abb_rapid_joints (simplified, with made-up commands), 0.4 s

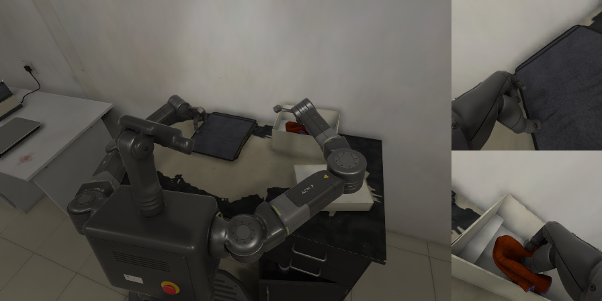R joints 113 50 -102 77 67 -52 45, 708 -358 124, 13 -2 -99, 98 -15 14, 0, tips 10 35 125, 16 53 126, 6 45 63, -10 43 56, -22 42 51. L joints 89 21 -66 59 57 -63 25, 742 128 62, 1 -6 -100, -98 20 -2, 48, tips 15 -4 124, 15 -89 126, 6 -44 74, -10 -40 66, -21 -39 60. Torso joints 151. Base. Camera -209 -303 870, 68 23 -70, 22 -97 -10
T_ROB_R: MoveAbsJ [113.1,50.3,-102.3,76.6,67.1,-52.4,45.4], v10, fine, tool0;
T_ROB_R: g_MoveTo 0.0;
T_ROB_R: Set_thumb [10.1,34.7,124.6];
T_ROB_R: Set_index [16.4,53.1,126.1];
T_ROB_R: Set_middle [6.4,44.8,62.7];
T_ROB_R: Set_ring [-10.2,43.0,56.1];
T_ROB_R: Set_little [-21.9,42.0,50.8];
T_ROB_L: MoveAbsJ [89.1,21.2,-66.0,58.9,56.9,-63.0,24.8], v10, fine, tool0;
T_ROB_L: g_MoveTo 47.7;
T_ROB_L: Set_thumb [15.3,-3.9,123.9];
T_ROB_L: Set_index [15.1,-89.4,125.5];
T_ROB_L: Set_middle [6.5,-43.8,73.9];
T_ROB_L: Set_ring [-9.7,-40.4,66.1];
T_ROB_L: Set_little [-21.1,-38.9,59.6];
Set_torso [150.7];
Set_base [0.0,0.0,0.0];

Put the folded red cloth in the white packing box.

T_ROB_R: MoveAbsJ [107.9,44.9,-104.2,65.7,66.2,-42.8,44.5], v150, fine, tool0;
T_ROB_R: Set_thumb [16.5,48.1,121.2];
T_ROB_R: Set_index [18.7,41.5,121.6];
T_ROB_R: Set_middle [6.4,44.9,62.7];
T_ROB_R: Set_ring [-10.6,42.6,55.9];
T_ROB_R: Set_little [-21.5,42.0,50.8];
T_ROB_L: MoveAbsJ [89.3,21.4,-65.9,59.3,56.9,-63.2,25.0], v10, fine, tool0;
T_ROB_L: g_MoveTo 47.5;
T_ROB_L: Set_thumb [15.2,-3.9,123.9];
T_ROB_L: Set_index [15.6,-88.9,125.3];
T_ROB_L: Set_middle [6.5,-43.8,74.0];
T_ROB_L: Set_ring [-9.8,-40.4,66.2];
T_ROB_L: Set_little [-20.8,-38.9,59.1];
Set_torso [149.3];
